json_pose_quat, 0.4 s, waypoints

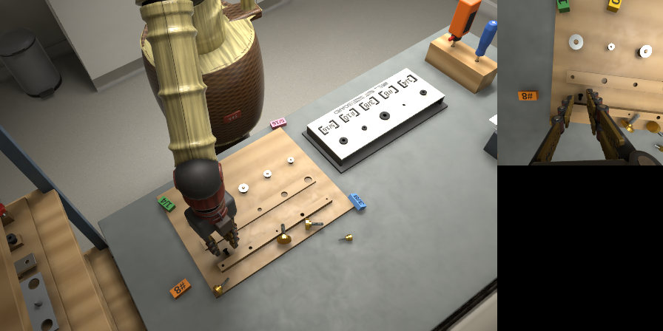R 624 -210 55, 0 0 -100, -27 96 0, 28. Base. Camera 1026 -256 891, -55 19 -81, 45 89 -9
{"arm": {"position": [0.624, -0.210, 0.055], "rotation": [0.000, 0.136, -0.991, 0.000], "gripper": 0.028}, "base": [0.000, 0.000, 0.000]}

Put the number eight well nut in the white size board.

{"arm": {"position": [0.621, -0.210, 0.030], "rotation": [-0.001, 0.108, -0.994, 0.002], "gripper": 0.023}}
